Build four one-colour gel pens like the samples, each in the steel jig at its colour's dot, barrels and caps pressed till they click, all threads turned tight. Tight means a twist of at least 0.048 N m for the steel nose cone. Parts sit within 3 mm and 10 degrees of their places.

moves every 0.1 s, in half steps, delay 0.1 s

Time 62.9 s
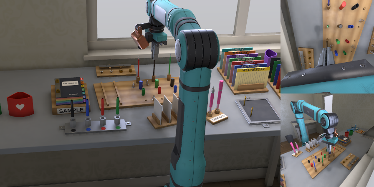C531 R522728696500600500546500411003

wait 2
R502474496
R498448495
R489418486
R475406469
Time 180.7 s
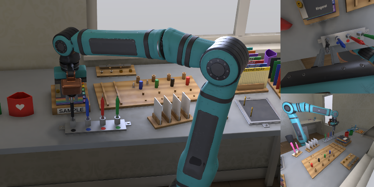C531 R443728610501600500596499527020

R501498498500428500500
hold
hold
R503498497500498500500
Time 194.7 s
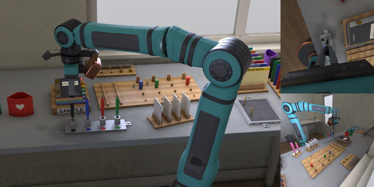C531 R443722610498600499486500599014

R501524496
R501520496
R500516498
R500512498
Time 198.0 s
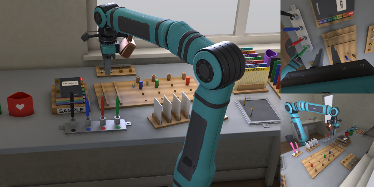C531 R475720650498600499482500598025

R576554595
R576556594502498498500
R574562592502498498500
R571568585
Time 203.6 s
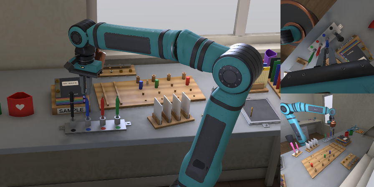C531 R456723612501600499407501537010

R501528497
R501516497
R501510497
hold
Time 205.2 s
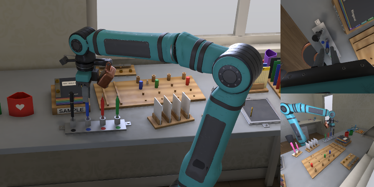C531 R456729612501600499521501598020

R501498498500518500500
R501496497
R503494497
R505490496500492500500
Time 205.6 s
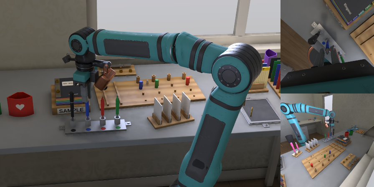C531 R456729612501600499534501594020

R503492497500454500500
R503494497501412502500
R501498498499380502500
R502498498498368502500
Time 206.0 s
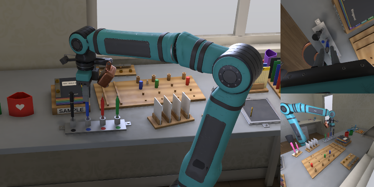C531 R457728611501600499504501600020

R500498498500364502500
R500498498500362502500
R501498498499362502500
R500498497499362502500
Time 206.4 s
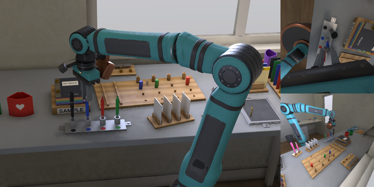C531 R457728611501600498432502573020

R500498497500362503500
R501498497499362503500
R501498497501362502500
R502498498500364502500
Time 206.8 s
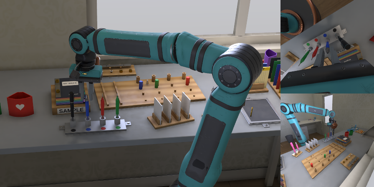C531 R457728611501600498400501501020

R500498498500364502500
R501498498499364504500
R501498498498362504500
R501498498499362502500
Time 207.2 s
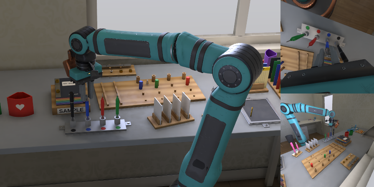C531 R457728611501600499430500429020

R502498499498362501500
R501498497498362501500
R501498498499364502500
R502498498498364502500
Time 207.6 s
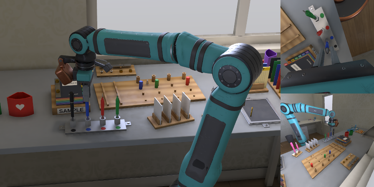C531 R457728611501600499503499400020

R500498498500364502500
R501498498499362502500
R499498497499362502500
R500498497499362501500
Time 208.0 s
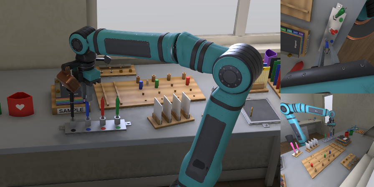C531 R457728611501600499574499433020

R500498497498362501500
R501498497498370501500
R501498498500408500500
R502498498500450500500
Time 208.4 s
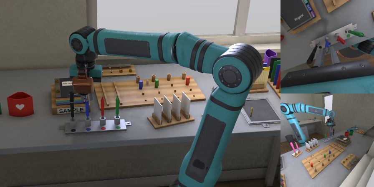C531 R457728611501600499600499504020

hold
hold
hold
hold
R500498498500502500480
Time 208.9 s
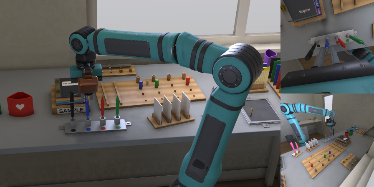C531 R457728611501600499598499518020

hold
hold
hold
R500498498500524500500
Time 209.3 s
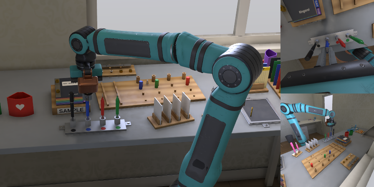C531 R457728611501600499599499517010

R500498498502566500500
R500498498502606500500
R500498498502626498500
R500498498502634498500
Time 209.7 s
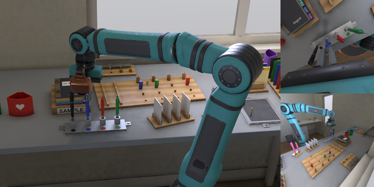C531 R457728611501600499597499478010

R501498497501636497500
R501498497502638499500
R503498497502638499500
R502498497501638498500
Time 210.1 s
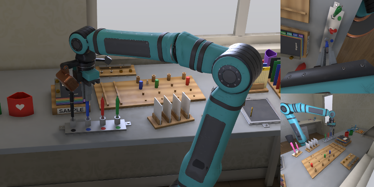C531 R457728611501600498552498415010

R502498496502636496500
R501498496501636496500
R502498498502638496500
R502498498502638498500
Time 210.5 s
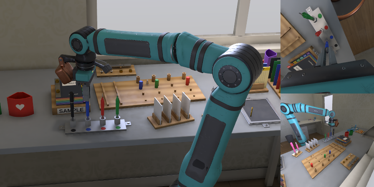C531 R457728611501600499475499403010

R501498497501638497500
R501498497502638499500
R501498499501638499500
R502498497501636498500
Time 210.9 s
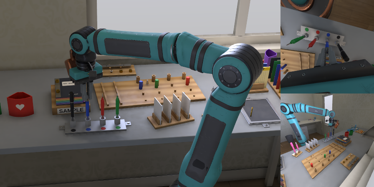C531 R457728611500600499413500452010

R502498496502636496500
R500498498501636496500
R502498498500638496500
R502498498500638498500
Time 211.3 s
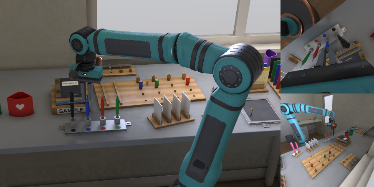C531 R457728611500600499404501529010

R501498497501638497500
R501498497501638497500
R501498499500638497500
R501498498499638497500
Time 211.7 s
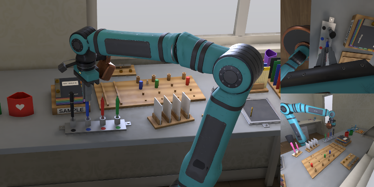C531 R457728611500600499455501589010

R501498498501636498500
R502498498500612498510
R502498498500570498500
R502498498
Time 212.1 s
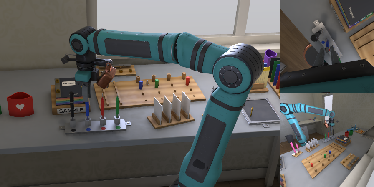C531 R457728611500600499520501598020

hold
R501498497500478500500
R501498497498434501500
R501498497499394503500
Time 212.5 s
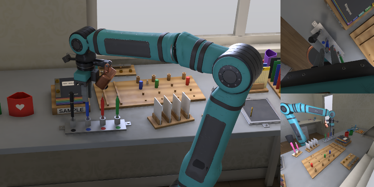C531 R457728611501600499527501596020

R500498498498372502500
R500498498500364502500
R501498496500364502500
R501498496499362502500
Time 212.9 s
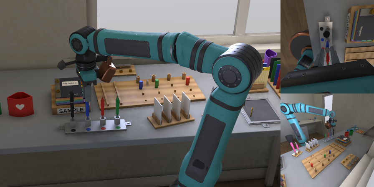C531 R457728612501600498456502590020

R502498497499362502500
R501498499500362503500
R500498497500364503500
R501498497499364503500
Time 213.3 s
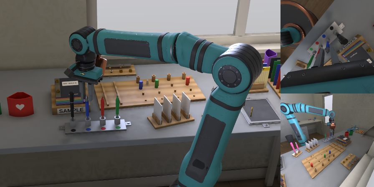C531 R457728611501600499405501531020

R500498498498364502500
R500498500500362502500
R500498498500362502500
R502498496499362502500
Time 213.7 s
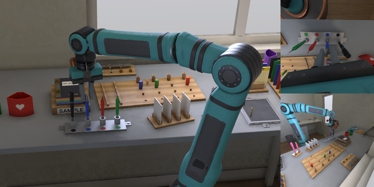C531 R457728611501600499412500453020

R502498497499364502500
R501498499497364503500
R502498499498364504500
R499498498499364503500
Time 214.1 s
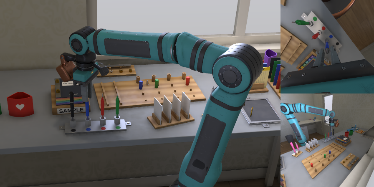C531 R457728611501600499472499404020

R500498498500362502500
R500498498500362502500
R500498498498362502500
R501498498497364501500
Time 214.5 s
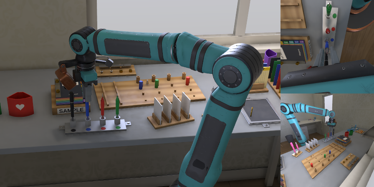C531 R457728611501600499550499414020

R501498498499364502500
R501498499499364501500
R501498497499362503500
R501498497500386500500
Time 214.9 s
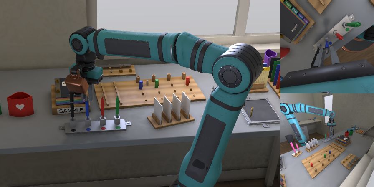C531 R457728611501600499597499476020

R502498498500430500500
R500498498500470500500
R500498498
R501498496500498500500
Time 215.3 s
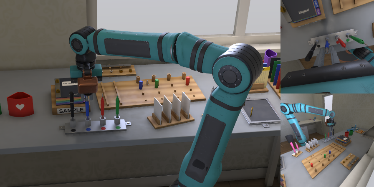C531 R457728611501600499599499516020

hold
R501498496500500500480
R500498498
hold
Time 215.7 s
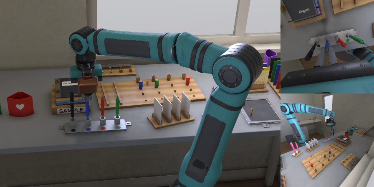C531 R457728611501600499599499517011

hold
R500498498500508500500
R500498498502544500500
R500498498502588498500
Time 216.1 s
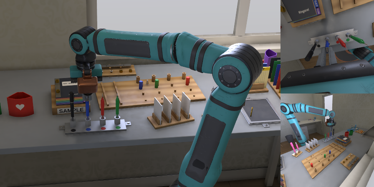C531 R457728611501600498599499514010

R500498498502620498500
R502498498502632498500
R501498498502636500500
R502498499502636499500
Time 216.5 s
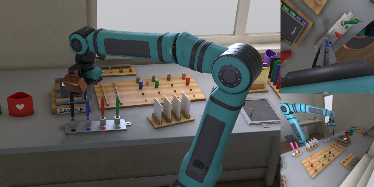C531 R457728611501600499586498449010

R503498498502638499500
R503498497501638499500
R502498497502638497500
R501498496501636496500
